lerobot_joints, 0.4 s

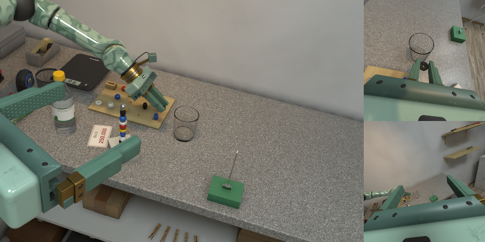R joints 64 66 -1 140 -118 77 16, 373 -215 1447, 80 60 -7, 60 -80 -3, 110. L joints 93 64 -113 88 -78 19 -24, 595 342 1012, 65 -40 -64, -51 -86 1, 21. Torso joints 402. Base. Camera 375 -514 1699, 25 73 -64, 97 -23 11
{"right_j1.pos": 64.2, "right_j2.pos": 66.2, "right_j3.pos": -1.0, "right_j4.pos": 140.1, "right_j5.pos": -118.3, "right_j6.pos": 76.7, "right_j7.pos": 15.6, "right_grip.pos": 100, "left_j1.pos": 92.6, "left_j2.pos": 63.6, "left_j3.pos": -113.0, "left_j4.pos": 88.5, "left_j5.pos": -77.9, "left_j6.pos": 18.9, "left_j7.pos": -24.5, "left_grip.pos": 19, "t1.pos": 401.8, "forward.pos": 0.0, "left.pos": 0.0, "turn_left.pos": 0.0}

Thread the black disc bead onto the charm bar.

{"right_j1.pos": 64.4, "right_j2.pos": 66.2, "right_j3.pos": -1.1, "right_j4.pos": 140.0, "right_j5.pos": -118.2, "right_j6.pos": 76.7, "right_j7.pos": 15.6, "right_grip.pos": 100, "left_j1.pos": 97.5, "left_j2.pos": 53.1, "left_j3.pos": -113.0, "left_j4.pos": 93.3, "left_j5.pos": -125.3, "left_j6.pos": 27.1, "left_j7.pos": 30.7, "left_grip.pos": 13, "t1.pos": 401.2, "forward.pos": -0.1, "left.pos": 0.2, "turn_left.pos": 0.0}
